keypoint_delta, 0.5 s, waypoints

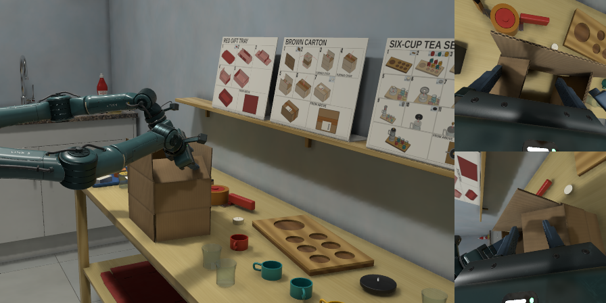R -105 370 1596, 32 49 81, 34 75 -58, 50. L -171 383 1734, 45 88 14, 46 -10 -88, 110. Base. Camera 616, 0 21 98, 100 -1 0

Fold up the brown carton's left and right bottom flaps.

R499538506494500497484480523 L503520492509481477515512475 B500500500
